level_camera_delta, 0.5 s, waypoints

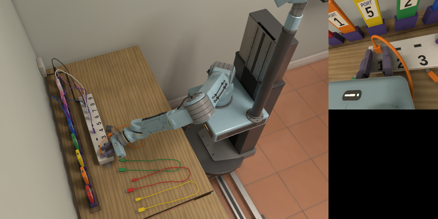R -270 1248 700, -87 36 -35, -37 1 93, 25. Base. Camera 1303, 0 80 60, 100 0 0

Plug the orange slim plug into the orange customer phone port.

R526490510501500500500 B500500500
